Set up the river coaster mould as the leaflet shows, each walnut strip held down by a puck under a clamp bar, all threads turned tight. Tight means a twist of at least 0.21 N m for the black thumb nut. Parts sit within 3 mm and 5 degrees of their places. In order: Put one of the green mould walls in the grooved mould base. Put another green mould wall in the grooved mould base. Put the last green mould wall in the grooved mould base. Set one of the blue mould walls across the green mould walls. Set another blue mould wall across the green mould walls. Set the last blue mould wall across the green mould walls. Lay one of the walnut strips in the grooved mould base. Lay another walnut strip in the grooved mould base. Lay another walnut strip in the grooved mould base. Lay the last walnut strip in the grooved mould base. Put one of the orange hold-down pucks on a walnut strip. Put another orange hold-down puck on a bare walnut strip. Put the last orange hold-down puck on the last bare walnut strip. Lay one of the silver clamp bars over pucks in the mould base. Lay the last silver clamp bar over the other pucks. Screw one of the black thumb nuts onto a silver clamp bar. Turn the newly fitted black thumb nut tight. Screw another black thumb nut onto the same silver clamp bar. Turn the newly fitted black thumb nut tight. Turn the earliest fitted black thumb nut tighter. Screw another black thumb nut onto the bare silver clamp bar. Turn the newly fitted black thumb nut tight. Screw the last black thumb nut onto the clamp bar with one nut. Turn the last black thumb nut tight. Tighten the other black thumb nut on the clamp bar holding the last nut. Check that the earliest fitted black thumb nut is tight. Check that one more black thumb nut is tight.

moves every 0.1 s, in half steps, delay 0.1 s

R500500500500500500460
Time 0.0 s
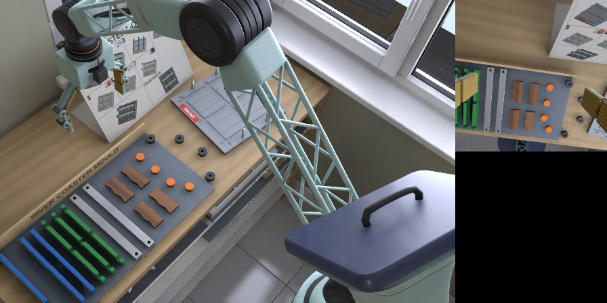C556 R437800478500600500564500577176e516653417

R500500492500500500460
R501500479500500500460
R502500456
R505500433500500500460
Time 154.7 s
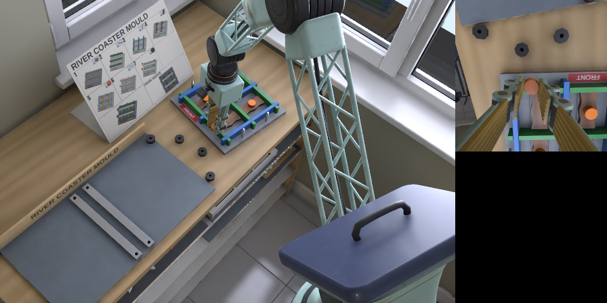C556 R526846512499600498446501584026e557666453

R541508556503502497500
R527512537
R515514521
R504510509
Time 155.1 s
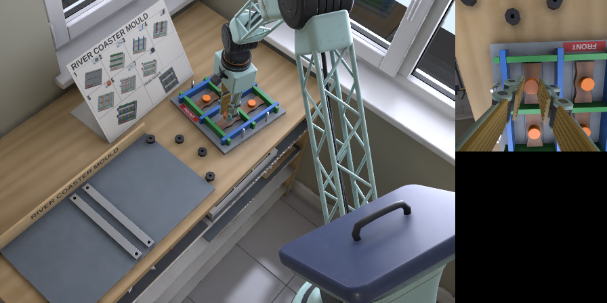C556 R534848522499600498447501585026e560669458

hold
hold
R500508500502500500500
R500516500
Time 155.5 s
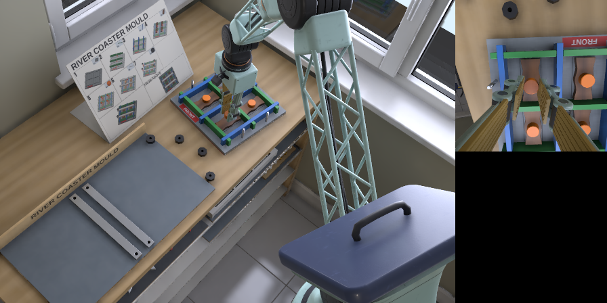C556 R534849523500600500447500585026e560669458

R500522500
R500522500
R500520500
R500514500
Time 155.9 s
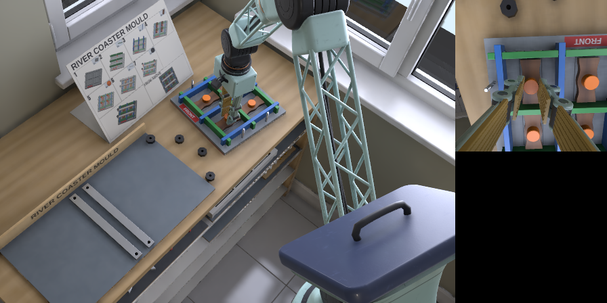C556 R534854523500600500447500585026e559672461

R500508500
hold
hold
hold
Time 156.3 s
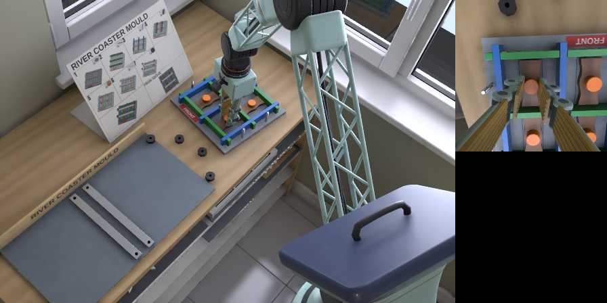C556 R534855523500600500447500585026e559673461

R500500500500500500513
hold
hold
hold
hold
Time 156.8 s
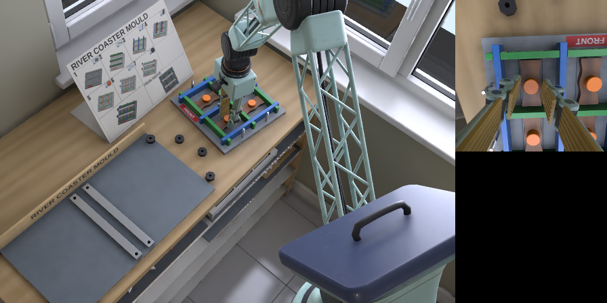C556 R534855523500600500447500585040e559673461

hold
R500484500500500500494
R497468497500502500500
R478462476500510500500
R456468452500520500500
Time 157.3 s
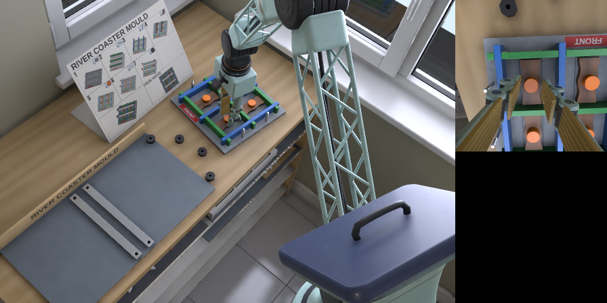C556 R534852523500600500447500585038e559671459

R438482432500528498500
R429492420500532500500
R423500415498532500500
R425500414498532500500
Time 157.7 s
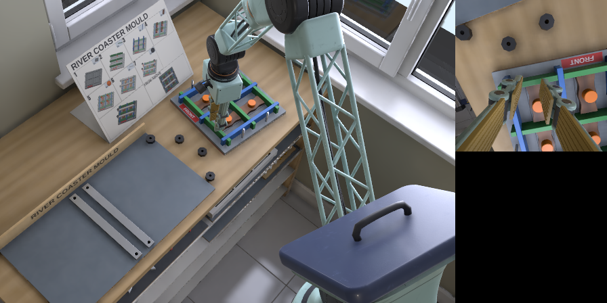C556 R522848510500600501464499593034e552665450

R424500417496532501500
R423500415496532501500
R423500415497530503500
R423500415497530503500
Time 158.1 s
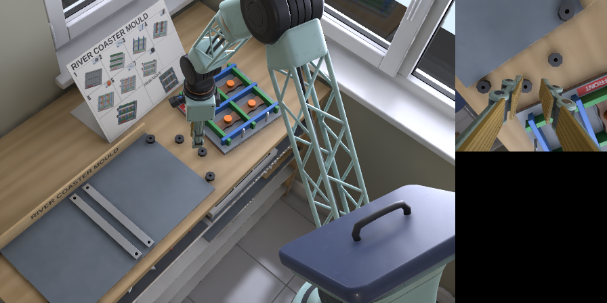C556 R504847490501600501490499600034e538662437

R423502415497532503500
R423500415497532503500
R425500414497532503500
R424500417497532503500
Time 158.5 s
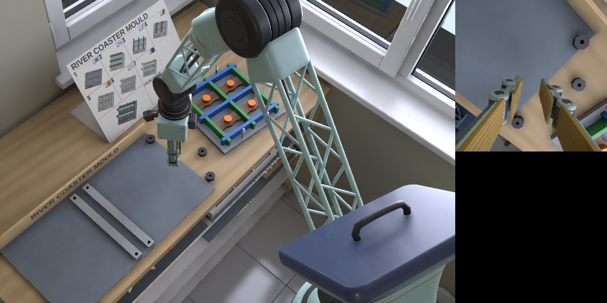C556 R488848471501600501514498599034e527661426

R421500415497532503500
R423500415497532503500
R423500415497532503500
R424500417497530503500
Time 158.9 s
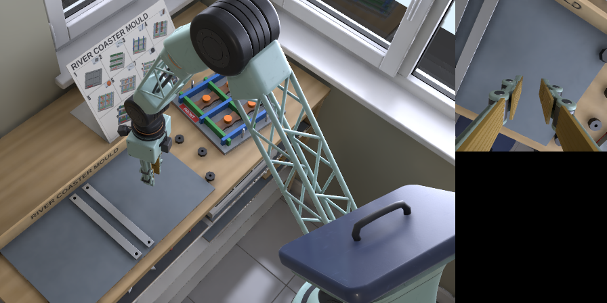C556 R473848453501600501537498593034e517661415

R424502419497530503500
R429506424497528503500
R443514437497524503500
R456522450497520503500
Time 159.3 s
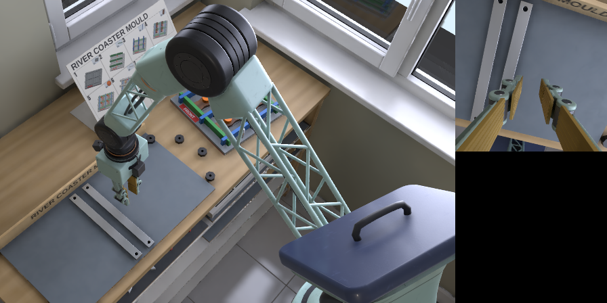C556 R459848438501600501554498584034e509662406

R473526471497514503500
R484524485498510502500
R495514497
hold
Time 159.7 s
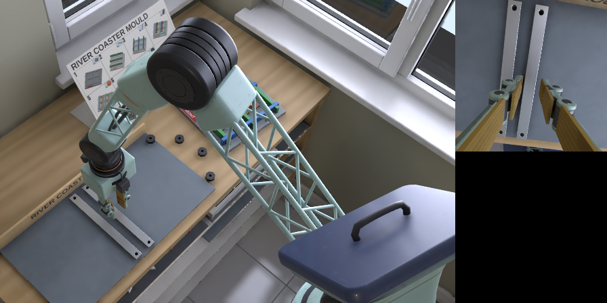C556 R452853431501600501564499577034e503666403

hold
hold
R500508500
R502518500
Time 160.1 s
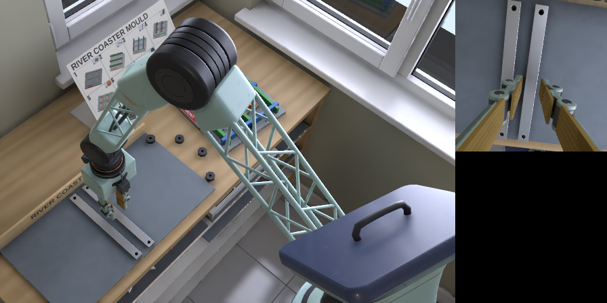C556 R452853431500600501564500577034e503666403

R502528500
R500532500
R498526502
R500518500
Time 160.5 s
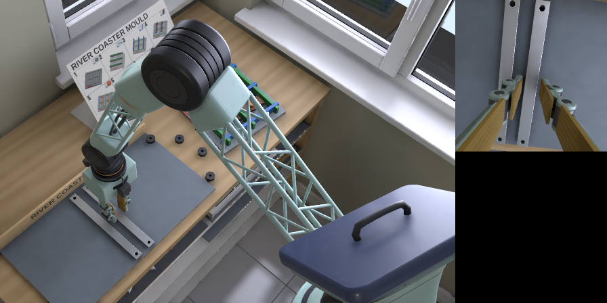C556 R452859431500600500564500577034e499670405

R502508500
hold
hold
hold
R498500500500500500467
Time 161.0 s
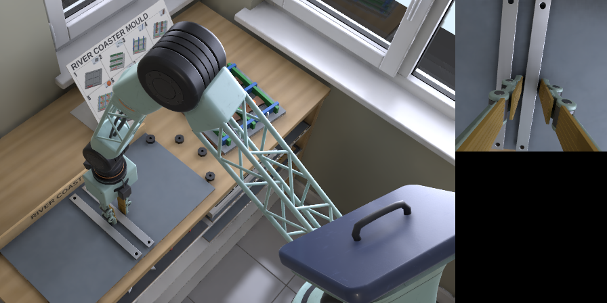C556 R453861431500600500564500577034e499671406

hold
hold
hold
hold
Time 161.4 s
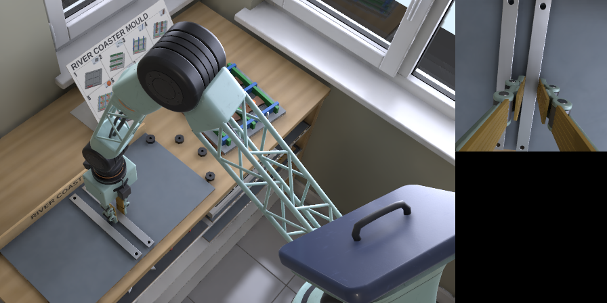C556 R452861431500600500564500577024e499671406

hold
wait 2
R500482500
R500462500
R502446500
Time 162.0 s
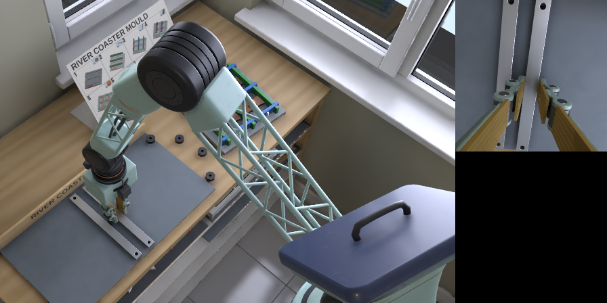C556 R452859431500600500564500577023e501668404

R500442502
R508440510
R518444525
R540462550498502498500
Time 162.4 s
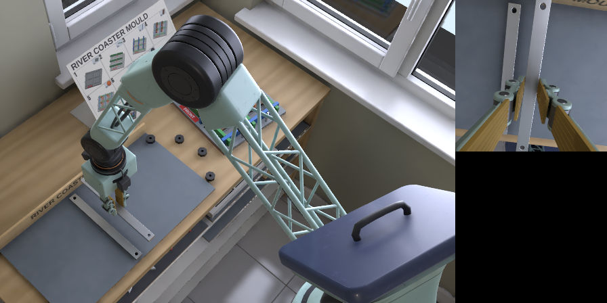C556 R454847432500600501564500577023e509660402

R556478576
R567492587500504500500
R569498589
R569500589502504500500
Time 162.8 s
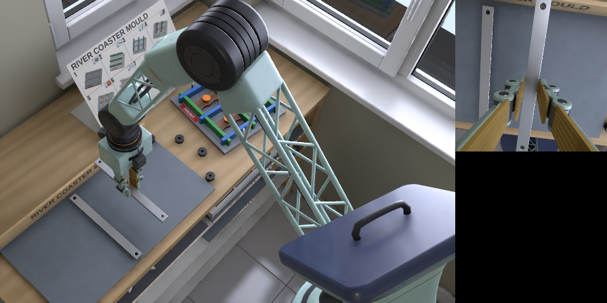C556 R465842448499600499566501575023e519658413

R569500589502504498500
R569500589
R569500589503502497500
R569500589503504497500
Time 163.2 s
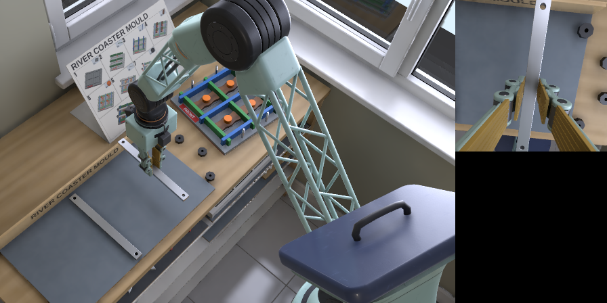C556 R478843464499600498567502574023e526659422

R569500589
R569500589503502497500
R569500589503504497500
R569500589
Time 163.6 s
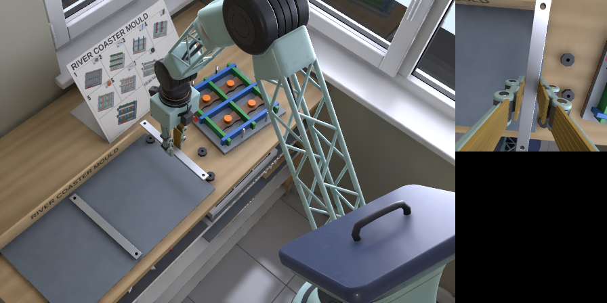C556 R493843483499600498568502573023e535660433

R569500589
R569498589503502497500
R567500589504504499500
R567500589503504497500
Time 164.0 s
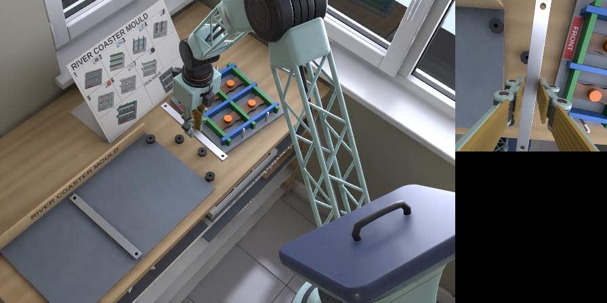C556 R509842505499600498570502571023e547664446

R570500591503504497500
R570500591
R569500589504504499500
R567500589
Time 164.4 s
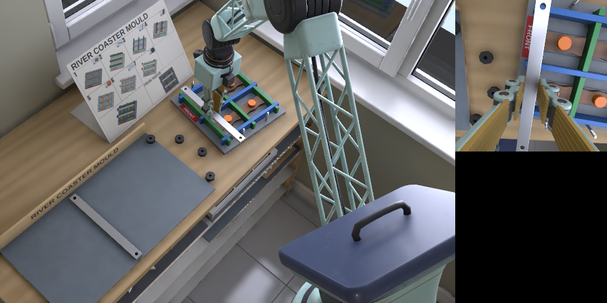C556 R524843524499600498572502570023e557669456

R567500589
R565502586503502497500
R561500580503504497500
R550502567
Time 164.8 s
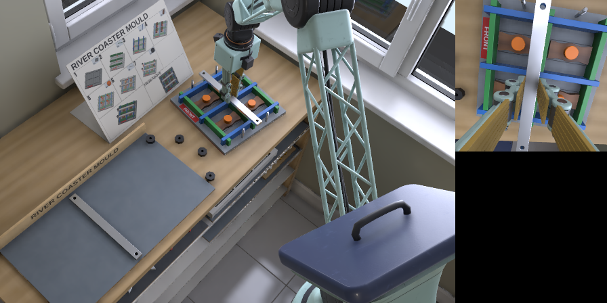C556 R538842542499600498573502568023e565675466

R541508552504502499500
R526512535
R515512519
R502508508
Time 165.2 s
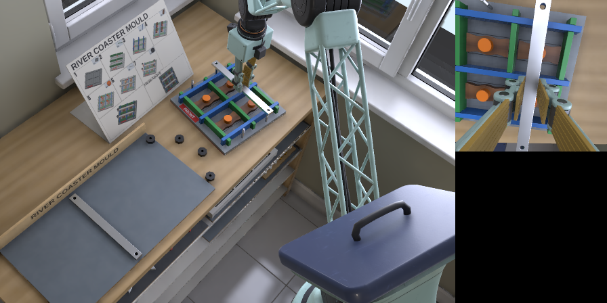C556 R546844552499600499574501567023e569679470

hold
hold
hold
R500500500
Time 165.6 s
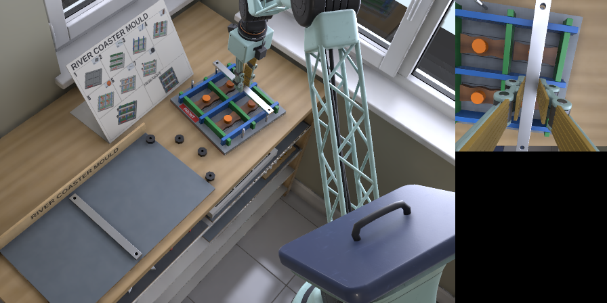C556 R546845552500600500574500567023e569679470

R500504500
R498508500
R498510500
R500510500
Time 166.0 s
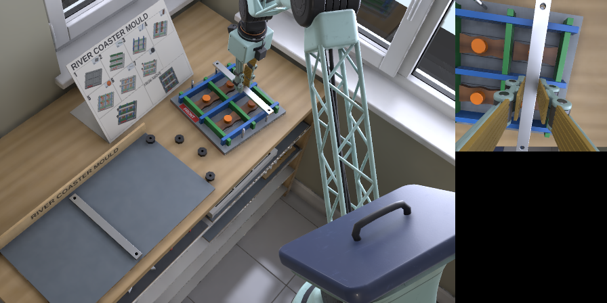C556 R545846552500600500574500567023e569680471

R500512500
R500512500
R500512500
R500510500
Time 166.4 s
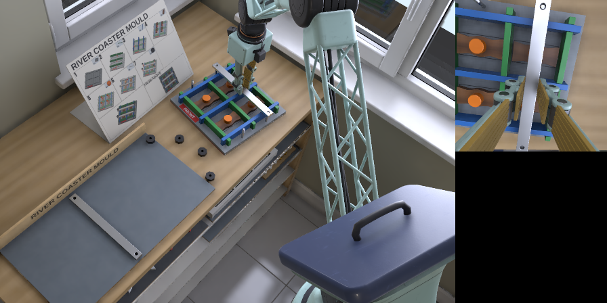C556 R545849552500600500574500567023e568681472

R500510500
R500510500
R500508500
R500504500
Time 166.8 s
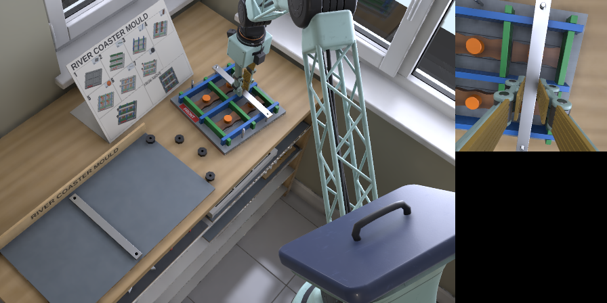C556 R545851552500600500574500567023e568682473

hold
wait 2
R500502500500500500511
hold
hold
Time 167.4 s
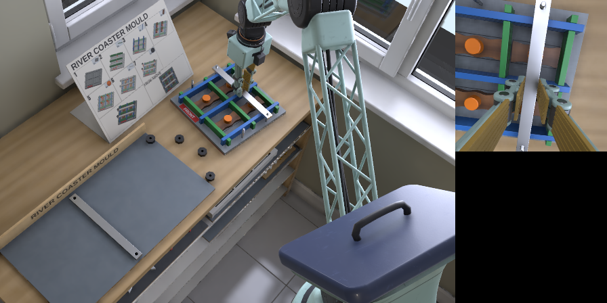C556 R545852552500600500574500567024e568683473

hold
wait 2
R500486500
R495472495
R479466472
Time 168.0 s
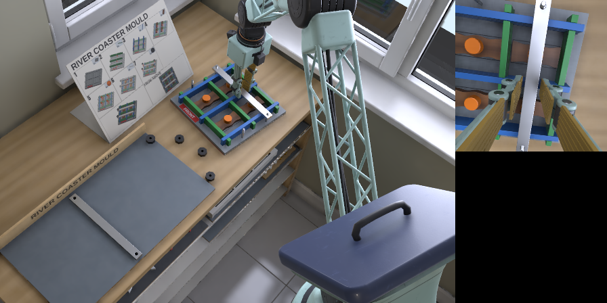C556 R545851552500600500574500567035e568682473

R459474446
R442484427500498500500
R434492418
R431500413498496500500
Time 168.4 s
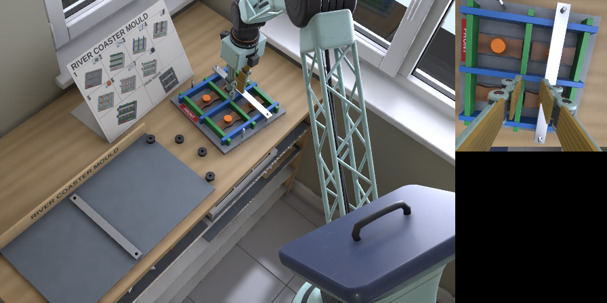C556 R538845543500600501574500568035e564675465

R431500413
R433500413
R433498413496498501500
R433500413496496501500
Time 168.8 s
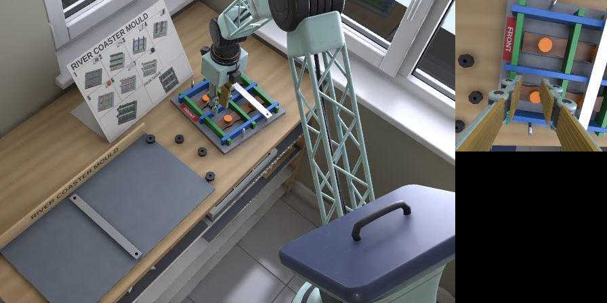C556 R522845522500600502572499569035e552668453

R432500415
R432500415498498500500
R433500413496498501500
R433500413496496501500
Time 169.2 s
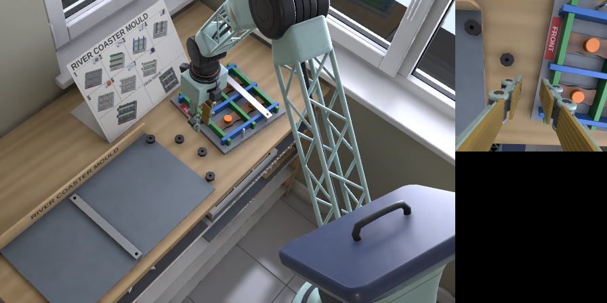C556 R509845506500600502571499570035e545665446

R434500415
R431500413497498503500
R431500413497498503500
R431500413496496501500
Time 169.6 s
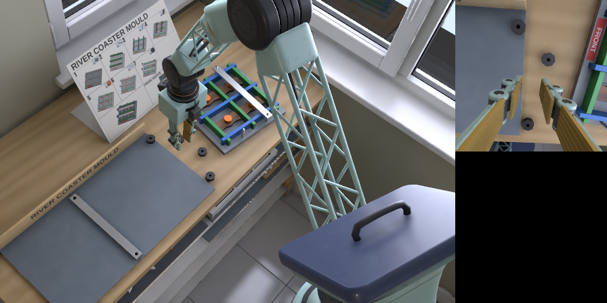C556 R493845485500600502570499572035e533661433

R431500413
R433500413497498503500
R433500413497498503500
R432500415
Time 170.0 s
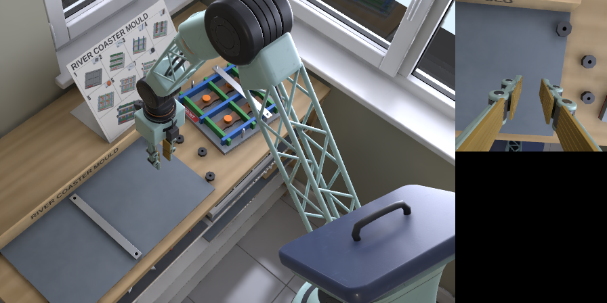C556 R481845469501600501568498573035e525660424

R430500415497496503500
R431500413
R431500413
R431500413496498501500
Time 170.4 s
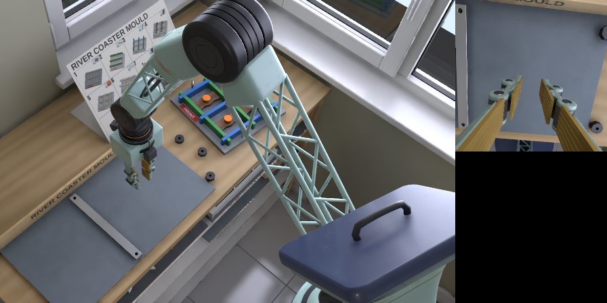C556 R467845450501600501567499574035e516660413

R432502415496496501500
R434506418
R440514423497498503500
R449524438497498503500
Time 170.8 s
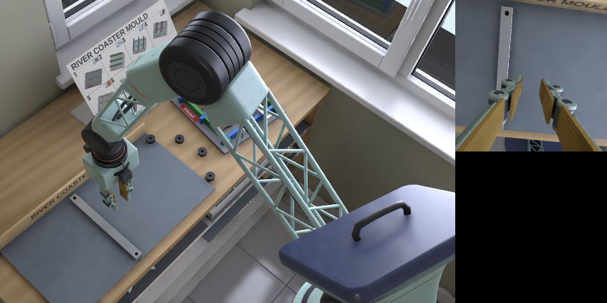C556 R451846430501600501565498576035e505662399

R461532453
R478532474
R491526488498498502500
R498516498
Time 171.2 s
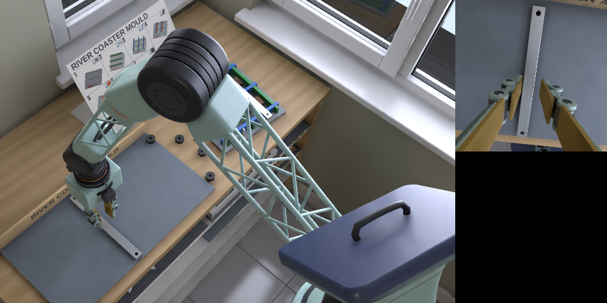C556 R445852421501600501565499576035e499667396

R498506500498500502500
hold
hold
R500510500
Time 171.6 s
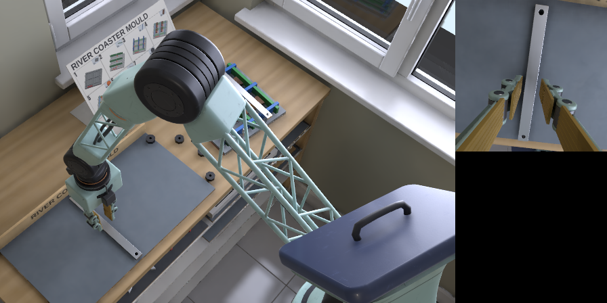C556 R444853421500600500564500577035e498667397

R502520500
R500530500
R500530500
R500526500
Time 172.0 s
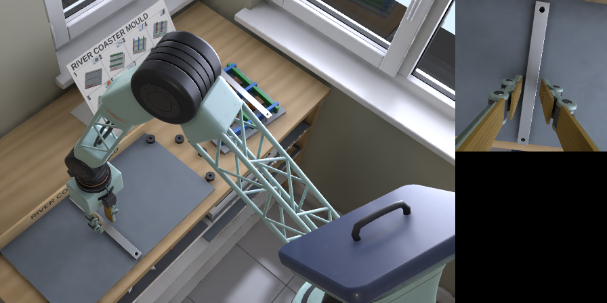C556 R444857421500600500564500577035e496669398

R500518500
R500508500
hold
hold
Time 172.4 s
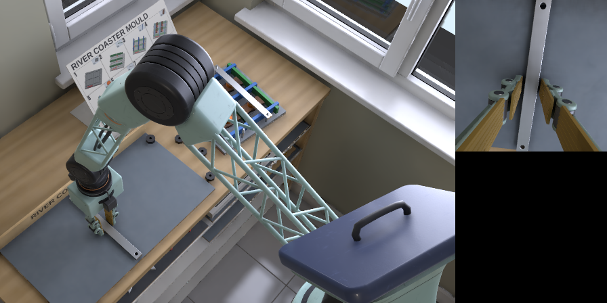C556 R445861421500600500564500577035e494672399

hold
R500500500500500500466
hold
hold
